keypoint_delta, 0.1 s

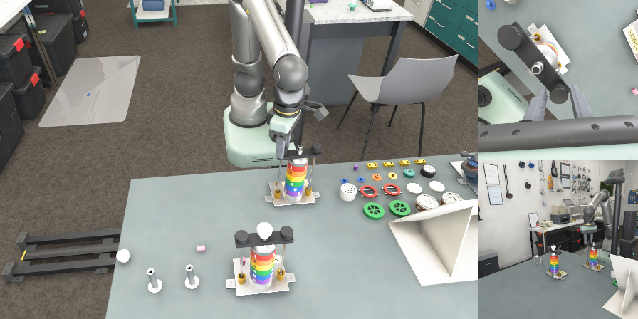R 115 588 703, 0 100 0, -43 0 -90, 34. Camera 789, 0 66 75, 100 0 0

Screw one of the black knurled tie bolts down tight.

R499500501502500505499500494
